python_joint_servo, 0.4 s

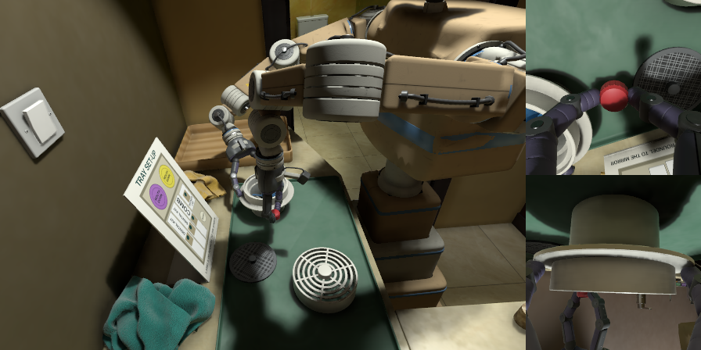R joints 84 -1 -130 36 -7 71 -30, 436 13 73, -40 69 -60, -86 -50 0, 124, tips 0 -70 146, 0 70 147. L joints 108 17 -115 97 -69 13 56, 401 171 100, 1 0 -100, 39 92 1, 20, tips 0 19 145, 0 -17 146. Torso joints 504. Base. Camera 408 678 597, 2 -80 -60, -99 5 -10
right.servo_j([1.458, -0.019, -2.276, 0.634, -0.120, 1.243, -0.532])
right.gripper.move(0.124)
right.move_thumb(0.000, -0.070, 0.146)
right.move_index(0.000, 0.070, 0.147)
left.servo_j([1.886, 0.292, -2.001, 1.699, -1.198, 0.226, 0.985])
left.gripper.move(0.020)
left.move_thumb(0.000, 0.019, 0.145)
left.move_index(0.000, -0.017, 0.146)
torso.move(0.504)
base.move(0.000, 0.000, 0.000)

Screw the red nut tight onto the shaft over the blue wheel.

right.servo_j([1.453, -0.021, -2.281, 0.625, -0.120, 1.244, -0.533])
right.gripper.move(0.123)
left.servo_j([1.936, 0.189, -1.964, 1.617, -1.234, 0.314, 1.645])
left.gripper.move(0.006)
left.move_thumb(0.000, 0.005, 0.140)
left.move_index(0.000, 0.005, 0.136)
torso.move(0.505)
